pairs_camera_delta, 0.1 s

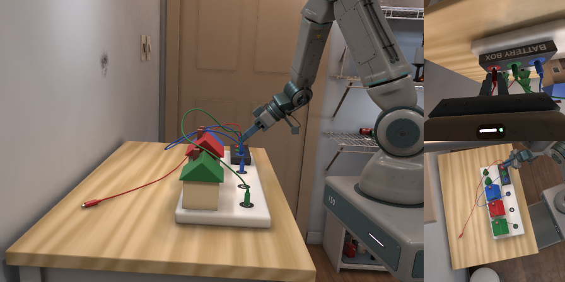R 101 -11 1160, -73 62 31, -21 23 -95, 11. Base. Camera 352, 5 -97 -24

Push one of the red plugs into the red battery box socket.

position x=+0 y=+9 z=+2 rotation rx=+0.0 ry=+0.0 rz=-0.1 grip=-11 | base forward=+0 left=+0 turn_left=+0.0
